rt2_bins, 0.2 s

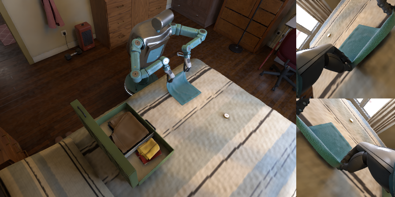R 507 -131 130, -12 -1 -99, 98 14 -12, 1, tips 14 37 125, 20 53 126, 4 51 125. L 508 100 131, -12 3 -99, -97 21 12, 0, tips 18 -38 125, 23 -54 126, 4 -51 124. Base. Camera 1229 -1156 1409, -42 45 -79, 66 75 7

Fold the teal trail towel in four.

0 141 128 134 127 133 128 255 128 128 128 128 128 128 128 128 128 142 128 134 130 133 128 255 128 128 128 128 128 128 128 128 128 128 128 128
